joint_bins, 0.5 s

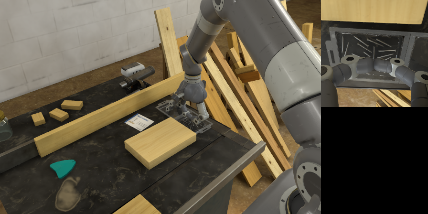R joints 23 55 -7 82 -8 53 -43, 615 -293 17, -4 0 -100, 100 -5 -4, 0, tips 0 -12 157, 30 110 168, 0 8 159, -30 110 168. Torso joints 849. Camera 33 389 676, 62 -55 -56, -67 -74 -1

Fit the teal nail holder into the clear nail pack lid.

127 124 127 129 126 133 128 28 128 123 129 128 139 120 128 135 129 128 139 120 128
